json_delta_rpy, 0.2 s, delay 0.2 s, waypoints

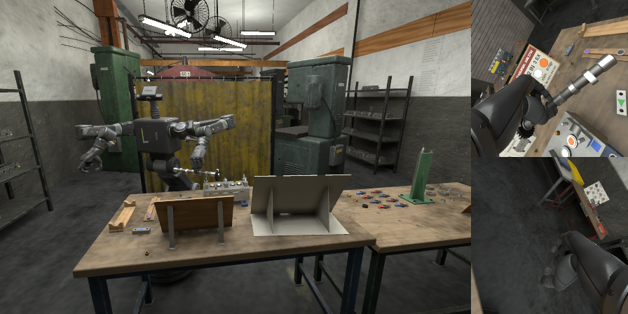R 532 -45 202, -5 -10 -99, 90 -43 0, 18, tips 17 24 107, 17 70 108, 6 43 74, -10 40 66, -22 39 60. L 365 509 205, 1 13 -99, -100 5 0, 6, tips 16 -32 124, 16 -60 125, 7 -45 63, -10 -43 56, -22 -42 51. Base. Camera 1398 1050 590, -92 -29 -26, -30 95 -1

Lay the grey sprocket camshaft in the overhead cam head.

{"right": {"position": {"x": 0.4, "y": -0.5, "z": -0.3}, "rotation": {"roll": 0.1, "pitch": -0.1, "yaw": 0.5}, "grip": 0.19, "thumb": {"thumb_x": 0.0, "thumb_y": 0.1, "thumb_z": 0.0}, "index": {"index_x": 0.0, "index_y": 0.1, "index_z": -0.1}, "middle": {"middle_x": 0.0, "middle_y": -0.2, "middle_z": -1.5}, "ring": {"ring_x": 0.0, "ring_y": -0.5, "ring_z": -0.8}, "little": {"little_x": 0.3, "little_y": -0.8, "little_z": -0.6}}, "left": {"position": {"x": -73.0, "y": 87.0, "z": 3.3}, "rotation": {"roll": 0.5, "pitch": 0.3, "yaw": 17.6}, "grip": 0.00, "thumb": {"thumb_x": 2.0, "thumb_y": -31.0, "thumb_z": -13.0}, "index": {"index_x": 6.1, "index_y": 30.0, "index_z": -15.0}, "middle": {"middle_x": 0.0, "middle_y": 0.0, "middle_z": -0.1}, "ring": {"ring_x": -0.1, "ring_y": -0.2, "ring_z": -0.1}, "little": {"little_x": 0.4, "little_y": 0.0, "little_z": -0.1}}, "base": {"forward": 0.3, "left": -0.7, "turn_left": 0.0}}
